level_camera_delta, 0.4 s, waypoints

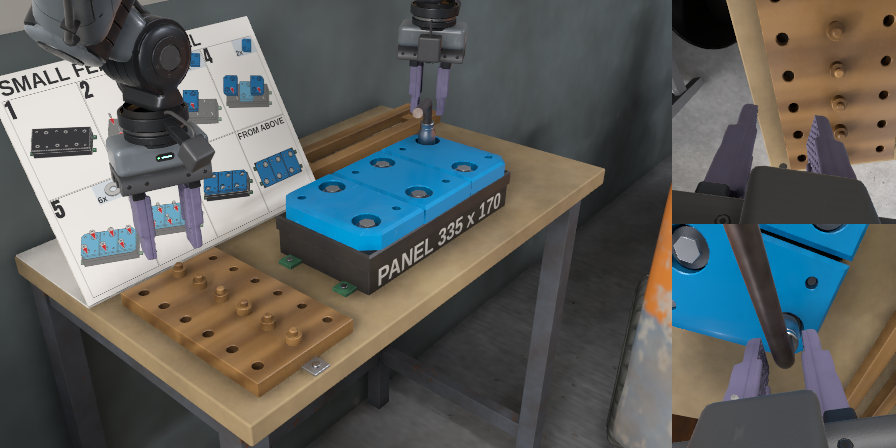R 135 382 1066, -2 100 0, -97 -2 23, 28. L -187 399 693, 0 100 0, 89 0 46, 40. Base. Camera 511, -1 48 88, 100 1 0

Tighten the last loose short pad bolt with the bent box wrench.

R506495527499497498472 L500500500 B500500500
